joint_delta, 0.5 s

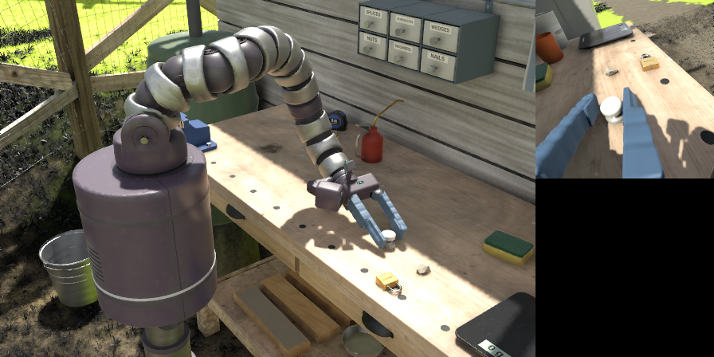R joints 28 27 -29 19 -45 25 -18, 477 -282 907, -13 -90 -41, -99 16 -5, 45. Torso joints 331. Camera -393 -1143 1711, 48 75 -46, 83 -55 -4

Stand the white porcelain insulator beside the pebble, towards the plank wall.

R510507504494477504502499
